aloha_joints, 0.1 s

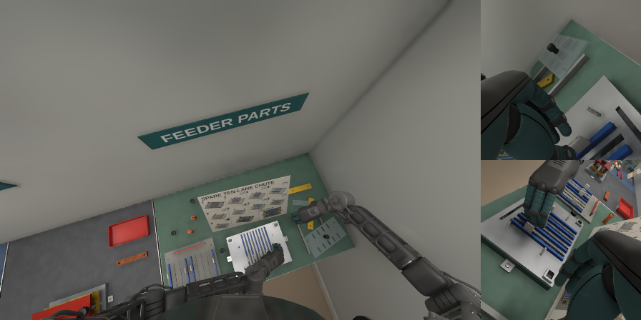R joints -12 54 -28 98 -96 66 75, 251 -297 143, 0 0 -100, -38 93 0, 42, tips 15 19 124, 21 75 125, 4 76 125, -12 76 122. L joints -10 9 -79 80 -42 -33 26, 95 -156 75, 28 -1 -96, -27 96 -9, 12, tips 15 -33 125, 22 -60 125, 4 -60 125, -13 -61 122. Torso joints 734. Base. Head 0 69. Camera 216 0 992, 36 0 -93, 0 -100 0
[-0.175, 0.156, -1.386, 1.404, -0.742, -0.583, 0.459, 0.13, 0.015, -0.033, 0.125, 0.022, -0.060, 0.125, 0.004, -0.060, 0.125, -0.013, -0.061, 0.122, -0.202, 0.937, -0.497, 1.709, -1.682, 1.147, 1.315, 0.44, 0.015, 0.019, 0.124, 0.021, 0.075, 0.125, 0.004, 0.076, 0.125, -0.012, 0.076, 0.122, 0.734, 0.000, 0.000, 0.000, 0.000, 1.201]

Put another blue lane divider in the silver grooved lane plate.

[-0.159, 0.293, -1.409, 1.585, -0.604, -0.644, 0.387, 0.13, 0.015, -0.034, 0.125, 0.021, -0.059, 0.125, 0.004, -0.061, 0.126, -0.013, -0.061, 0.122, -0.201, 0.936, -0.497, 1.709, -1.683, 1.147, 1.315, 0.44, 0.015, 0.018, 0.124, 0.021, 0.075, 0.125, 0.004, 0.076, 0.125, -0.012, 0.076, 0.122, 0.734, 0.000, 0.000, 0.000, 0.002, 1.198]
